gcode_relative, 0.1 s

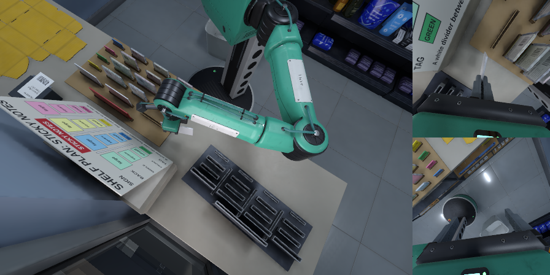R 377 -440 340, 0 1 -100, 0 -100 -1, 110. L 507 338 134, 0 0 -100, -66 -75 0, 3. Base. Camera 591 595 795, -23 -24 -94, -86 51 8

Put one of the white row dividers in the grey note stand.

T2 G91 G1 X-8.3 Y21.5 Z3.0 A-0.1 B-0.1 C4.3 S0.0
